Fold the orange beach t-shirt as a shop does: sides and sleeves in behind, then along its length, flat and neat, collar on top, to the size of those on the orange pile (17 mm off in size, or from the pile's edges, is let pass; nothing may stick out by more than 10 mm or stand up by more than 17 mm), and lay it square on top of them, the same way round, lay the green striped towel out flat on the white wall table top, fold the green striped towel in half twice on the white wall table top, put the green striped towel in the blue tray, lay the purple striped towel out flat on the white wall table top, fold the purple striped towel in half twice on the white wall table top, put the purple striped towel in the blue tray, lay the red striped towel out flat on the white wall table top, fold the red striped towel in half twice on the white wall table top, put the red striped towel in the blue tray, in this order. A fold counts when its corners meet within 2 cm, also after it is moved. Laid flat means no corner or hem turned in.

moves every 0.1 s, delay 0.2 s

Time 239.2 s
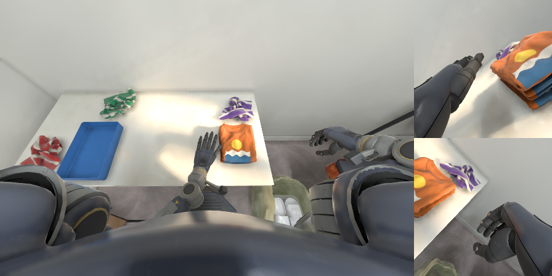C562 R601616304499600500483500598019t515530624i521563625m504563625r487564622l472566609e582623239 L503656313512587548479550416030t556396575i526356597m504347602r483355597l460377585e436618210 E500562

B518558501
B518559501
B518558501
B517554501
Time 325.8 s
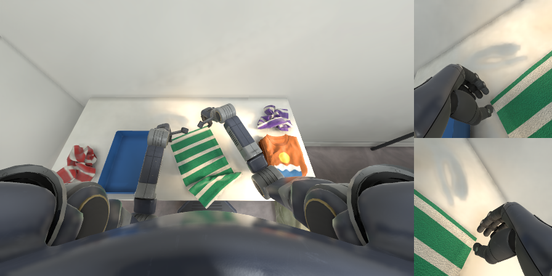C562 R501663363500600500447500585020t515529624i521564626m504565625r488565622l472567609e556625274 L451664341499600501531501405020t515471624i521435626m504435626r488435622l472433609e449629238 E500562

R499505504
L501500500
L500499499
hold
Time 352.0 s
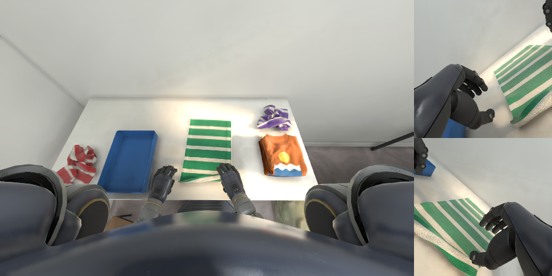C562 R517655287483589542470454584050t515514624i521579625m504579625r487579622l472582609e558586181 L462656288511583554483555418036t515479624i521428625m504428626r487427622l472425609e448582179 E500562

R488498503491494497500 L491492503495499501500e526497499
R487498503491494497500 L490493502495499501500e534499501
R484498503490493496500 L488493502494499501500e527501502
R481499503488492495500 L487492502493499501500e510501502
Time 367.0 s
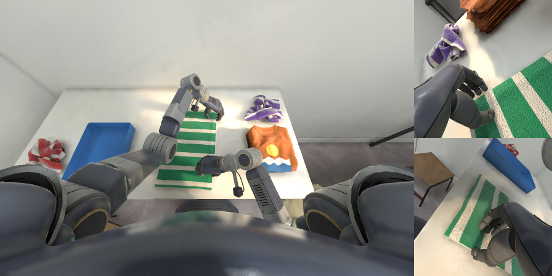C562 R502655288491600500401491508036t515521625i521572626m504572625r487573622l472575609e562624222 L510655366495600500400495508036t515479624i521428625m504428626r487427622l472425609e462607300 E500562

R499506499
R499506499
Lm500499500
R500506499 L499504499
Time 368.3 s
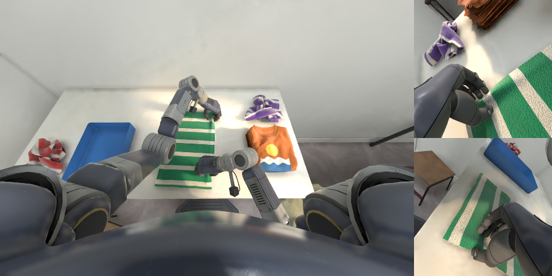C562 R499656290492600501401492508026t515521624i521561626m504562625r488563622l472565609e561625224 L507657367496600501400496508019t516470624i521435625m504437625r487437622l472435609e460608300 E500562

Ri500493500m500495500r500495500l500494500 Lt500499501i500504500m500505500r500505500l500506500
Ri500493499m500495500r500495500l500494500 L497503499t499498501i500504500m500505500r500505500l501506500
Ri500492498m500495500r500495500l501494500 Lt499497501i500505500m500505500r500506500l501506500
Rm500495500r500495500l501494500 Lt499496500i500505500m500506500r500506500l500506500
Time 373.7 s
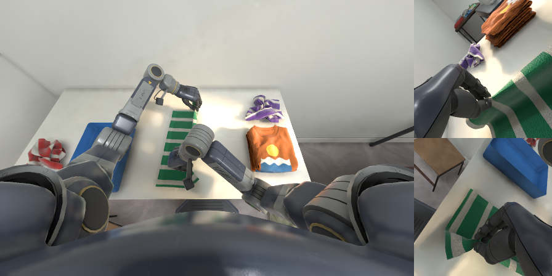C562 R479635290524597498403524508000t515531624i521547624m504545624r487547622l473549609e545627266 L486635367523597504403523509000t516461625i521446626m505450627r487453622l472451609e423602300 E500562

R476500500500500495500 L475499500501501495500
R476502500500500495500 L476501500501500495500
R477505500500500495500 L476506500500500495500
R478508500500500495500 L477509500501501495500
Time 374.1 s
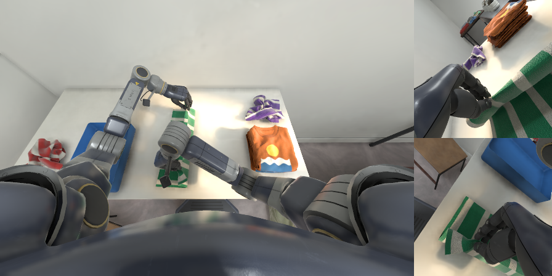C562 R468635290532595497406532507000t515531624i521547624m504545624r487547622l473549609e536622274 L475634367530595506405530510000t516461625i521446626m505450627r487453622l472451609e419603297 E500562

R479511500500500496500 L478510500501501495500
R482512500500500496500 L481512500501500496500
R485513500500500496500 L483513500501500496500
R488512500500500496500 L488511499501500496500
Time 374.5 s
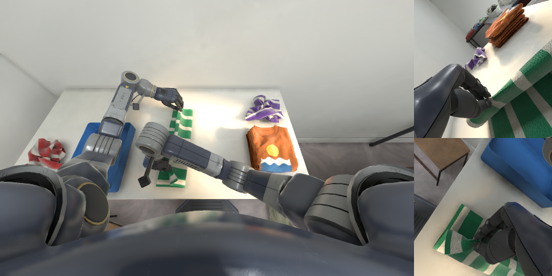C562 R459638291539592497408540507000t515531624i521547624m504545624r487547622l473549609e528618278 L465638368538592507408537511000t516461625i521446626m505450627r487453622l472451609e417603295 E500562

R492510499500500497500 L492509499
R496505499 L496506499500501499500
R500502499
L501499499
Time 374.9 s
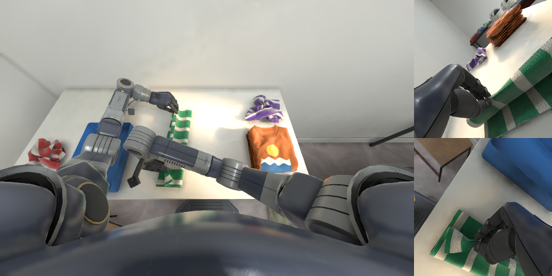C562 R453643291545589496411545507000t515531624i521547624m504545624r487547622l473549609e523615279 L459643368543590508410542511000t516461625i521446626m505450627r487453622l472451609e417602295 E500562

hold
hold
hold
hold
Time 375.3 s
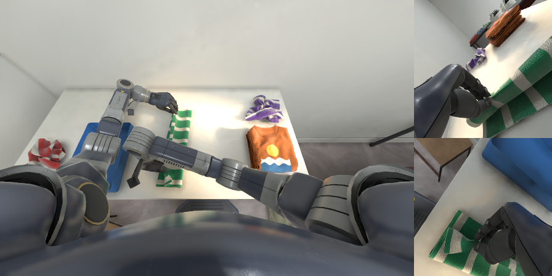C562 R453644291545589497411545507000t515531624i521547624m504545624r487547622l473549609e523615279 L458644368543590507410542512000t516461625i521446626m505450627r487453622l472451609e417602296 E500562

L502499499
hold
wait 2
R506497499500500501500 L506497499500500501500
R511494499500500503500 L511494499500499502500
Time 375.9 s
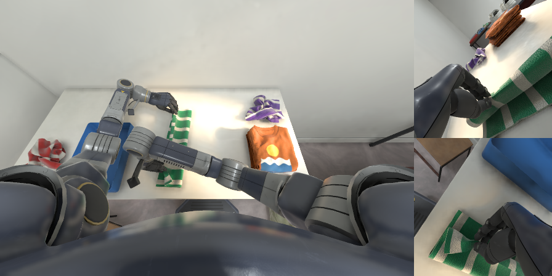C562 R453644291545589497411545507000t515531624i521547624m504545624r487547622l473549609e523615279 L458644368543590507410542512000t516461625i521446626m505450627r487453622l472451609e417602296 E500562

R516491498501500505500 L517491498500499504500
R520490498501500507500 L522490498499499506500
R524491498500500508500 L527491498499500507500
R527493498500500509500 L529492498499500508500e509502505
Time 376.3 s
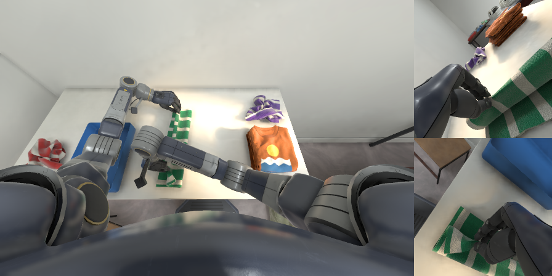C562 R458641291540592497409540507000t515531624i521547624m504545624r487547622l473549609e527617278 L464641368539592507408538511000t516461625i521446626m505450627r487453622l472451609e417603295 E500562

R529495497501500509500 L530494498498499509500
R531497497501500509500 L531496498498499509500
R531498498501500509500 L531497498499499509500
R531499498501500508500 L531499498499499509500
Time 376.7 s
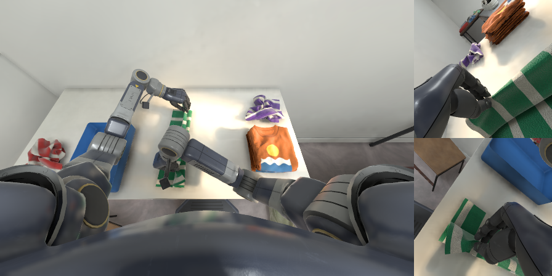C562 R469639290526596498404527507000t515531624i521547625m504546624r487547622l473549609e538624271 L475639367527596505404527509000t516461625i521446626m505450627r487453622l472451609e420603297 E500562

R531501497501500508500 L531501498499500509500
R530504497500500508500 L531503498499500508500
R530508497500500508500 L530507498499499508500
R528511498501500507500 L528510498499499508500
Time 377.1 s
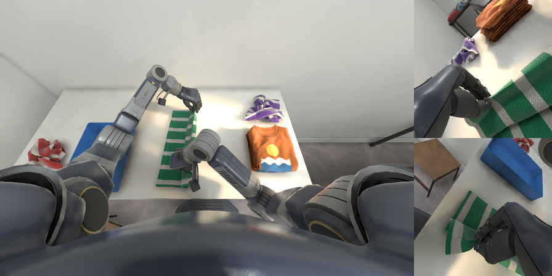C562 R481639290513599499401513508000t515531624i521547625m504546624r487547622l473549609e550629258 L488639367514599503401514508000t516461625i521446626m505450627r487453622l472451609e424601301 E500562

R525512498501500505500 L524511498499500506500
R521511498500500504500 L520511498499500505500
R516510498500500503500 L515510498
R510508499501500502500 L511507499500500502500
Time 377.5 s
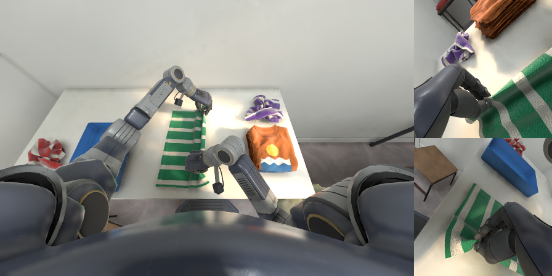C562 R492644289503600500400503508000t515531624i521548625m504546625r487547622l473549609e558629241 L499644366503600501400503508000t516461625i521446626m505450627r487453622l472451609e431599306 E500562

R505505499 L505504499
hold
R500500499500500500500
hold
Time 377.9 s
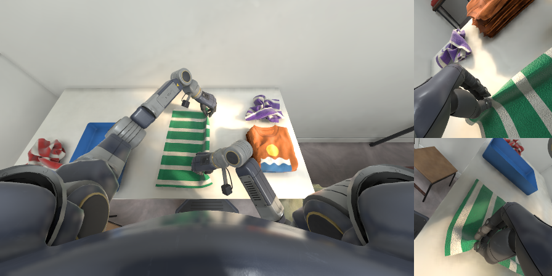C562 R496647289500600500400500508000t515532624i521548625m504546625r487547622l473549609e560628233 L503647366500600500400500508000t516461625i521446626m505450627r487453622l472451609e435598308 E500562

hold
hold
hold
R499500499
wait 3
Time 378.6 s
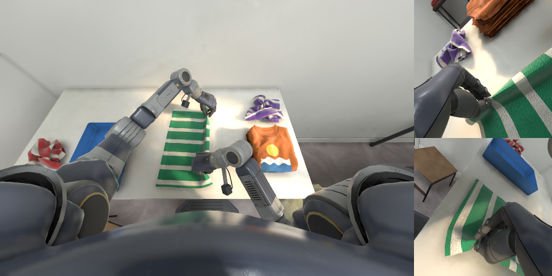C562 R496647289500600500400500508000t515532624i521548625m504546625r487547622l473549609e560628233 L503647366500600500400500508000t516461625i521446626m505450627r487453622l472451609e435598307 E500562

R496498499500500499500 L496497499500500499500
R491496499500500498500 L491496500501500498500
R486494500499500496500 L486495500501500496500
R481494500499500494500 L481494500501500494500
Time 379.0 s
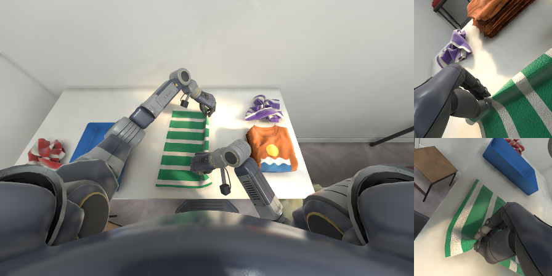C562 R495646289502600500400502508000t515532624i521548625m504546625r487547622l473549609e560628234 L501646366501600500400501507000t516461625i521446626m505450627r487453622l472451609e434598307 E500562

R478496500500500492500 L477495500501500492500
R475498500500500491500 L476497499502501491500
R474499500499500491500 L475499499502501490500
R474499500499500491500 L474500500502500490500
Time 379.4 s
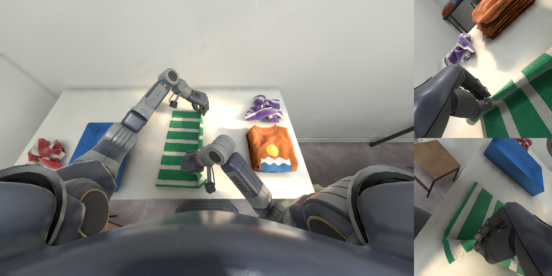C562 R487644289512599499401512508000t515531624i521548625m504546624r487547622l473549609e557629246 L493644367511599502401511508000t516461625i521446626m505450627r487453622l472451609e429600304 E500562

R475500500499500491500 L474500500502500490500
R475500500499500491500 L475500500501501491500
R475501500500500491500 L475502500501501491500
R475503500500500491500 L475504500502501491500
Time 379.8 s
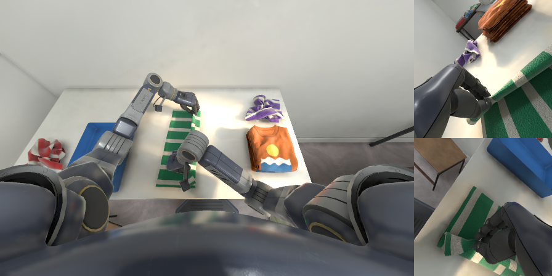C562 R476644290526597498404526507000t515531624i521547625m504546624r487547622l473549609e548628262 L483644367527596505404526509000t516461625i521446626m505450627r487453622l472451609e424604298 E500562

R475506501500500492500 L475505499502501491500
R476507500499500492500t505536483 L476506500502501492500
R477507500499500493500 L477507500501501492500
R478507500500500494500 L478507500501501493500
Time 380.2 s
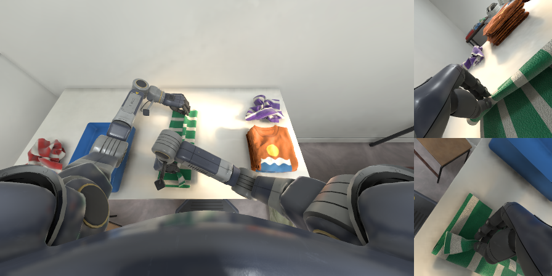C562 R465646290539592497408539507000t515531624i521547625m504546624r487547622l473549609e537623273 L472646367540591507409539511000t516460625i521446626m505450627r487453622l472451609e421605295 E500562

R480508500500500494500 L480508500501501494500
R482508500500500495500 L482508500501501495500
R486506500500500497500 L487506499501501497500
R491504500500500498500 L491503499501500498500
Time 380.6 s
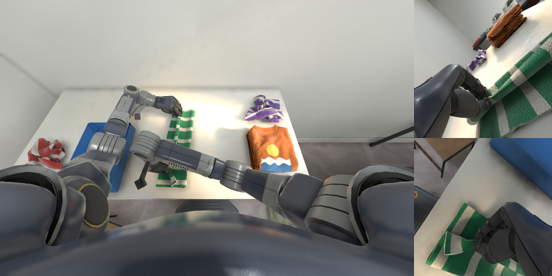C562 R456650291549587496413549506000t515531624i521547625m504546624r487547622l473549609e526617278 L463650368550586508414548513000t516460625i521446626m505450627r487453622l472451609e420603297 E500562

R496502499 L496502499500500499500
hold
hold
hold
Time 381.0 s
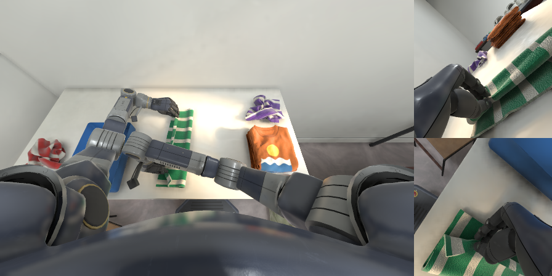C562 R452651291551586496415552506000t515531624i521547625m504546624r487547622l473549609e521614280 L459651368552585508415551514000t516460625i521446626m505450627r487453622l472451609e420601299 E500562

hold
hold
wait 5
Le495494502
Le492492502
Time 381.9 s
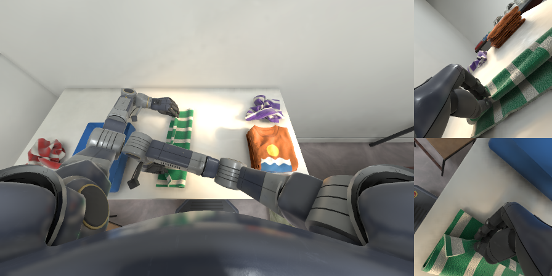C562 R452651291551586496414551506000t515531624i521547625m504546624r487547622l473549609e521614279 L459651368552585508415551514000t516460625i521446626m505450627r487453622l472451609e420600300 E500562

Le493492503
Le494492503
hold
R500500500500500499500 L500499499
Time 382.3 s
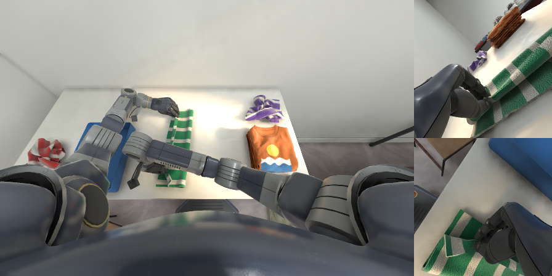C562 R452651291551586496414551506000t515531624i521547625m504546624r487547622l473549609e521614279 L459651368552585508415551514000t516460625i521446626m505450627r487453622l472451609e418598300 E500562

R499501500 L499500499500500499500
R497501499500500498500 L498501499
R496502499500500498500 L498501498
R495502499500500498500 L497501498
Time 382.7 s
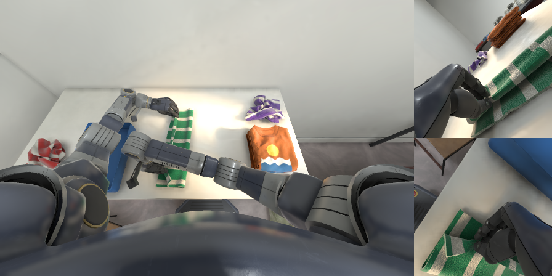C562 R452652291552585496415552506000t515531624i521547625m504545624r487547622l473549609e520613280 L458652368553585508415552514000t516460625i521446626m505450627r487453622l472451609e417597301 E500562

R496502499500500498500 L497501499500500499500
R497502500 L498501499
R498501500500500499500
R499500499 L500500499
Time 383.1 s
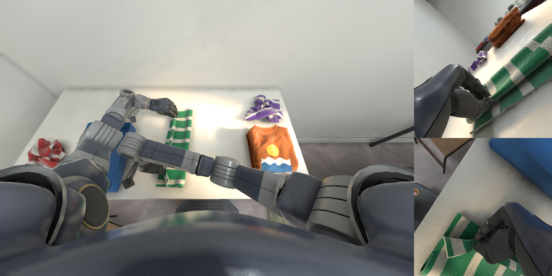C562 R450653291555583496417555506000t515531624i521547625m504545624r487547622l473549609e517611280 L457653368554584508416553514000t516460625i521446626m505450627r487453622l472451609e418596302 E500562

hold
hold
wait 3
L502498497
hold
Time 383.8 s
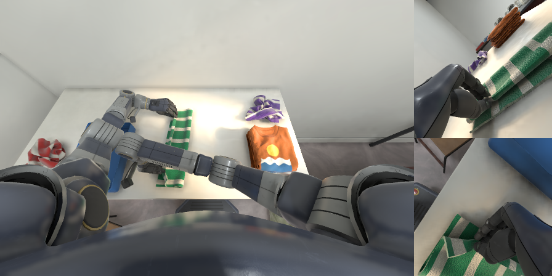C562 R449653291556583496417556506000t515531624i521547625m504545624r487547622l473549609e516610280 L456653368554584508416553514000t516460625i521446627m505450627r487453622l472451609e419595303 E500562

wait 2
R500499499t505535484
R500498499t503527490i499489495m500499498r500505500l498505501 L500498498t502473487i499515493m499506495r500494500l499495501
R499497499t501508498i500508500m500512501r500513501l498514501 L499497498t500497497i500498498m498490500r500487501l498487501
R499497499t500494501i500519502m500524503r499521500l500520500 L499497498t499514500i499487499m499485500r499480500l500481500e498495503
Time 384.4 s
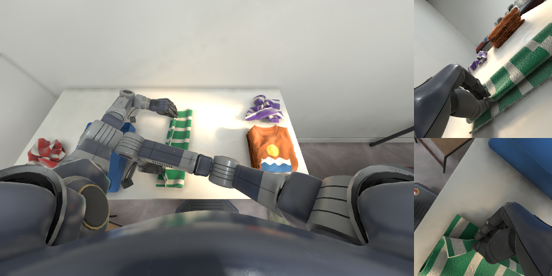C562 R449653291556583496417556506000t515531624i521547625m504545624r487547622l473549609e516610280 L457653368554584508416553514000t516460625i521446626m505450627r487453622l472451609e419595303 E500562

R499497500t500491501i498517500m500519501r500516500 L499496499t498517500i498485499m500487499r501486500l501486499e498493504
R499496500t500489501i499516499m500512499r500510499 L498495499t499517501i499487500m500489499r501492499l501494499
R498495499t500496500i499507499m500503498l501504499 L499495498t500506500i500495500m500494499r500495499l501495499
R498495499i500503500 L499494498m500497500
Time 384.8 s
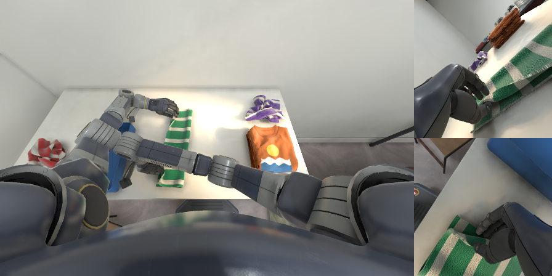C562 R448652291556583496417556506021t515528624i521563626m504566627r487566622l472568610e515610280 L456652368554584508416552514020t515470624i521435625m504436626r487435622l472433610e417594303 E500562

R499493499i500500501 L499492498t500499500i500501500r500498500
R500491499 L500490498i500501500
R501488499 L501488499
R501487499m500500501 L501487499
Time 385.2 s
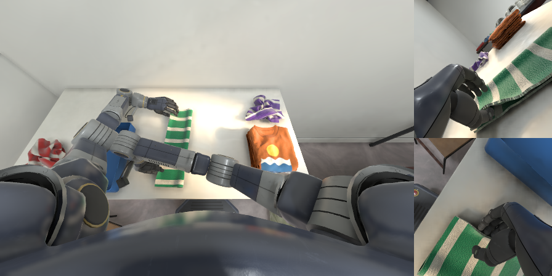C562 R447650291556583496417556506030t515524624i521570625m504569625r487570621l473572609e514609281 L455650368554584508416553514031t515476624i521430625m504430625r487430621l473429609e415594302 E500562

R501492500 L501491498
R501497500
hold
L502499499
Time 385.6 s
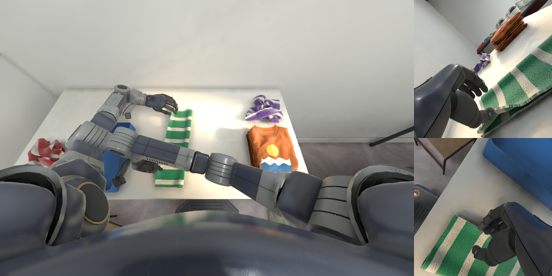C562 R447646291556583496417556506030t515524624i521569626m504570625r487570621l473572609e513608282 L455646368554584508416552514031t515476624i521430625m504430625r488430621l473428609e412594300 E500562

L502498499
R501496499e500495501 L501494499e500492503
R501488499e500488501 L501487498e500484503
R501480499e499480500 L501480498e501479502
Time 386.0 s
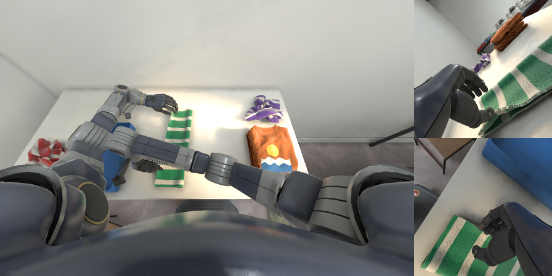C562 R447646291556583496417556506030t515524624i521569626m504569626r487570621l473572609e513608282 L455645368554584508416553514031t515476624i521430625m504430625r488430621l473428609e412594300 E500562

R501475498e499477500 L501475498e500477501
R501473498e498477501 L501472498e499477500
R501475499e499477501 L501474499e500478501
R501477499e499478501 L501477499e501478502
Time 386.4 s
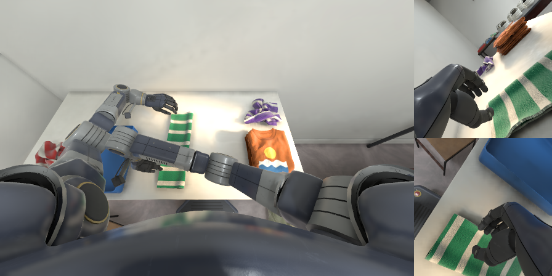C562 R447645291556583496417556506030t515524624i521569626m504569626r487570621l473572609e513609282 L455645368554584508416553514031t515476624i521430625m504430625r488430621l473428609e411594300 E500562

R501479499e499479501 L501479499e502478502
R501480499e499479501 L501479498e502479502
R501480499e500479500 L501479498e502479502
R502483499e500480500 L501482498e504479503
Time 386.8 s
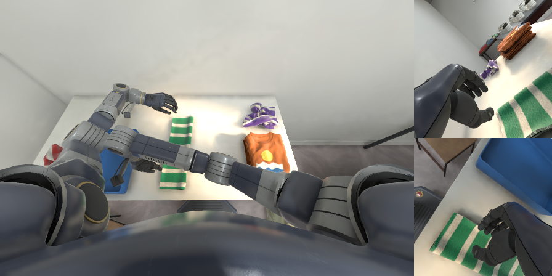C562 R447644291556583496417556506030t515524624i521569626m504569626r487570621l473572609e513608282 L455644368554584508416552514031t515476624i521430625m504430625r488430621l473428609e411594299 E500562

R502490499e501485500 L501489498e506483505
Le504493504
hold
hold
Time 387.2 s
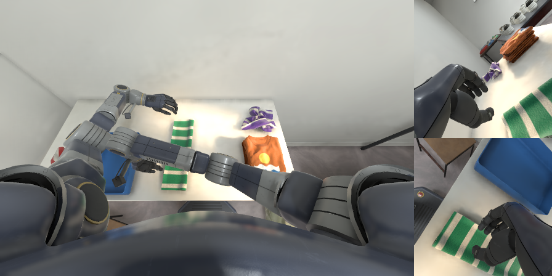C562 R447646291556583496417556506030t515524624i521569626m504569626r487570621l473572609e513608282 L455646368554584508416553514031t515476624i521430625m504430625r488430621l473428609e412593300 E500562

R500498499 L501498499
hold
R505498499500501501500
R513496500501504503500
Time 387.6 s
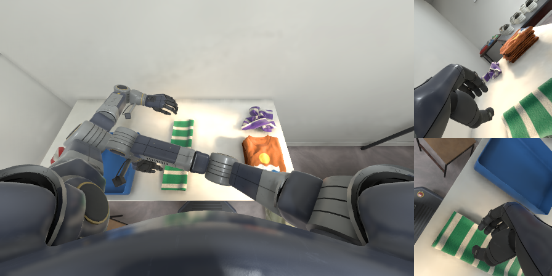C562 R447646291556583496417556506030t515524624i521569626m504569626r487570621l473572609e514608282 L455646368554584508416553514031t515476624i521430625m504430625r488430621l473428609e412593300 E500562

R522493502501506506500
R531491503501508508500
R538489504502511509500
R543488505502513510500
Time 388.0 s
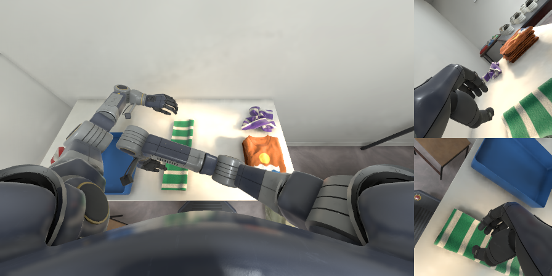C562 R454644292550586493414550512030t515524624i521569626m504569626r487570621l473572609e519612281 L455646368554584508416553514031t515476624i521430625m504430625r488430621l473428609e412593300 E500562

R545487507503513511500
R545488508504513510500
R545488508504514509500
R546488509504514509500
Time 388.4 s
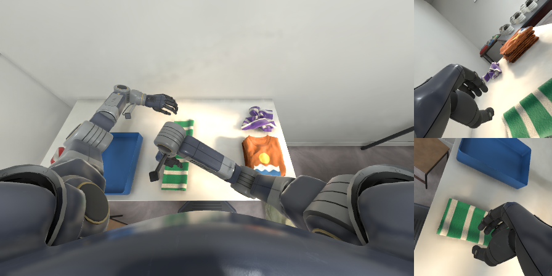C562 R471639295533594489412535531030t515524624i521569626m504569626r487570621l473572609e536622274 L455646368554584508416553514031t515476624i521430625m504430625r488430621l473428609e412593300 E500562

R546489510504514508500
R546489510505514507500
R546489511505514507500
R546490513505515507500
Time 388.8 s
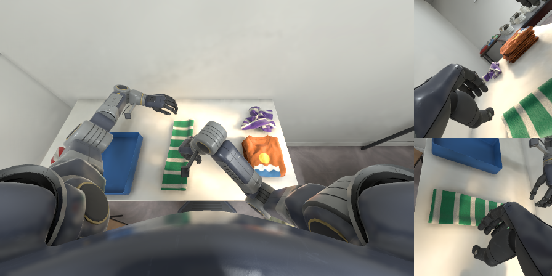C562 R490635300517598489417521552030t515524624i521569626m504569626r487570621l473572609e550628261 L454646368554584508416553514031t515476624i521430625m504430625r488430621l473428609e412593300 E500562

R547490515506515506500
R546490516506515505500
R546490517506515505500
R546491518506516505500
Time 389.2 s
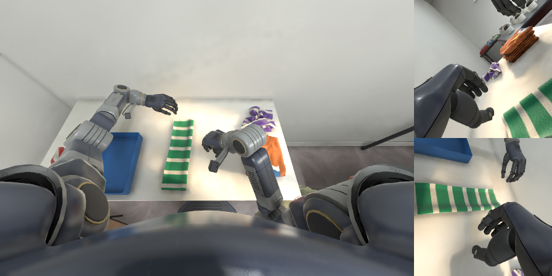C562 R510630306505600495430507571030t515524624i521569626m504569626r487570621l473572609e556630246 L454645368554584508416553514031t515476624i521430625m504430625r488430621l473428609e412593300 E500562

R544492518506515504500
R540492517506514503500
R534493515504512502500
R525495511503509501500
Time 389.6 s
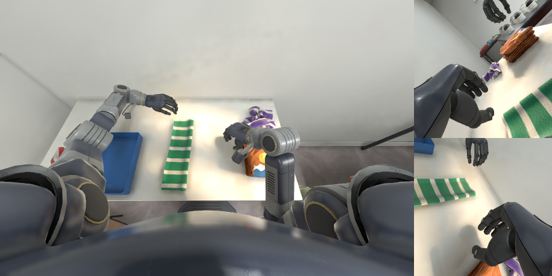C562 R529626315497600503448496585030t515524624i521569626m504569626r487570621l473572609e555629238 L454645368554584508416553514031t515476624i521430625m504430625r488430621l473428609e412593300 E500562

R516497507502505500500
R507499502501502500500
hold
hold
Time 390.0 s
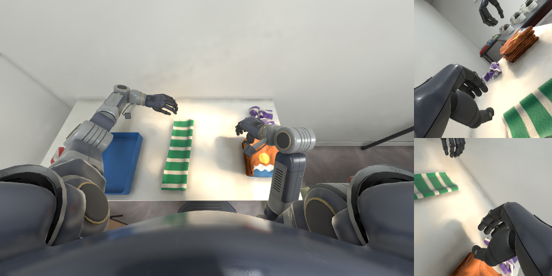C562 R538624320496600508458491590030t515524624i521569626m504569626r487570621l473572609e554629238 L454646368554584508416552514031t515476624i521430625m504430625r488430621l473428609e412593300 E500562

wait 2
L501499499
L503499500
L508497504502498498500
L515495509503496495500
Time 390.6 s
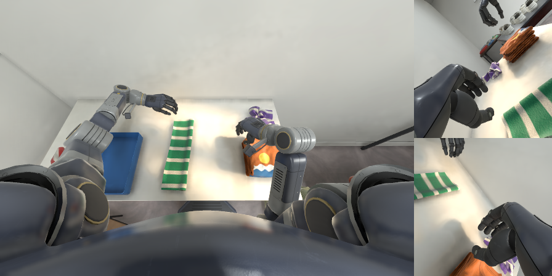C562 R538625320496600508458491590030t515524624i521569626m504569626r487570621l473572609e554629238 L454646368554584508416553514031t515476624i521430625m504430625r488430621l473428609e412593300 E500562

L522492513504494492500
L529490517506491490500
L534486522506489487500
L536481526506486485500
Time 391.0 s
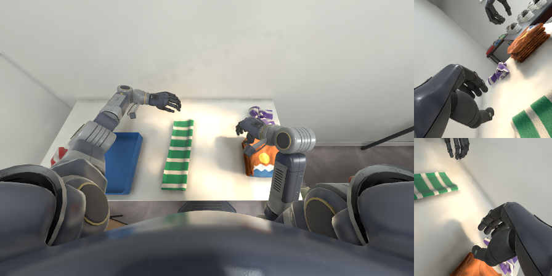C562 R538625320496600508458491590030t515524624i521569626m504569626r487570621l473572609e554629238 L460644373559580514419558511031t515476624i521430625m504430625r488430621l473428609e414595301 E500562

L535478529505483483500
L533475531504480481500
L529474533502478479500
L521475533498475478500
